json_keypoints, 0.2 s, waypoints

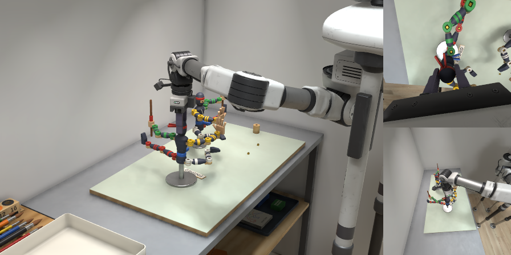R 697 195 218, 0 0 -100, 44 -90 0, 35. Base. Camera -317 1373 866, 59 -71 -38, -77 -64 1
{"arm": {"points": [697.9, 194.9, 338.2, 685.5, 219.9, 218.3, 709.4, 170.7, 218.1]}, "base": [0.0, 0.0, 0.000]}

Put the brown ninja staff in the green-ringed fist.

{"arm": {"points": [702.9, 193.3, 350.2, 698.2, 203.0, 230.3, 706.0, 184.6, 230.2]}, "base": [0.3, -0.4, 0.000]}
